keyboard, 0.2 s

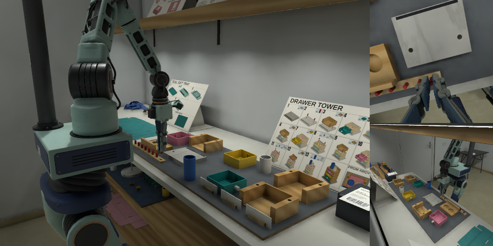R -101 392 1172, 0 100 1, 55 0 -84, 9. Base. Camera 466, 0 24 97, 100 1 0

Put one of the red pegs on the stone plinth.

> d19 r18 w27 x8
